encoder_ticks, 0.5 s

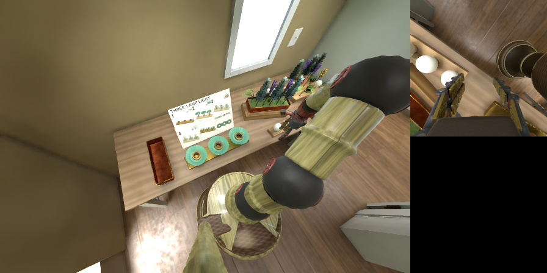R joints 51 9 33 99 1 39 77, 355 -396 149, 1 1 -100, -78 63 -1, 71. Torso joints 248. Base. Camera 38 173 901, 46 -10 -88, -21 -98 0
2630,2146,2424,3173,2064,2493,2918,71,248,0,0,2048

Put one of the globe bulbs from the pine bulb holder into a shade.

2662,2311,2357,2971,2050,2592,2649,71,248,0,0,2048
